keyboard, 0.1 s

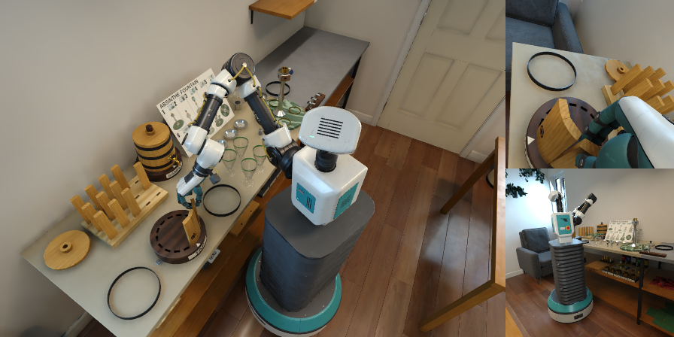R -192 854 600, 9 99 -10, -94 5 -35, 9, tips 16 33 125, 22 58 125, 5 58 126, -10 40 66, -22 39 60. Base. Camera 1857, 2 74 68, 100 -3 0

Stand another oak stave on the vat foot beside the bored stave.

> a1 f4 x9
